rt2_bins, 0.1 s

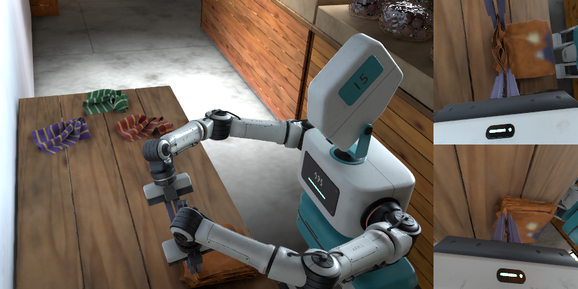R 531 -54 876, -20 34 -92, -98 -1 21, 7. L 530 81 876, -19 -34 -92, -98 -1 21, 7. Base. Camera 818 990 1864, -29 -80 -53, -95 31 6

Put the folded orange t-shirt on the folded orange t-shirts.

0 130 128 127 128 122 128 187 129 128 128 128 121 128 186 128 128 128
